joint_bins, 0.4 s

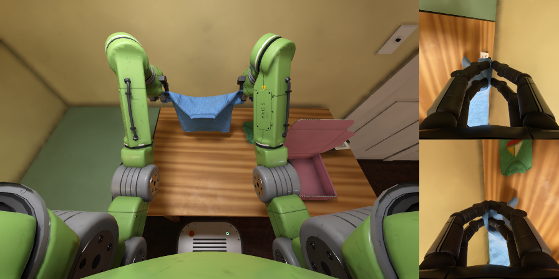R joints -9 -6 84 64 118 143 -50, 581 -140 340, 53 -1 -85, -85 0 -53, 0, tips 18 -5 147, 18 4 147, -18 4 147, -18 -12 147. L joints -2 -7 85 65 55 -143 -122, 581 184 340, 53 0 -85, 85 0 53, 0, tips 19 10 147, 18 -5 147, -18 -7 147, -18 8 147. Torso joints 718. Base. Head 0 57. Camera 104 0 751, 54 0 -84, 0 -100 0

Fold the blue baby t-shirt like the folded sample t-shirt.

130 131 124 127 131 126 129 1 128 128 128 128 128 128 128 128 128 128 128 128 132 131 124 126 129 130 124 0 128 128 128 128 128 128 128 128 128 128 128 128 128 128 128 128 128 128
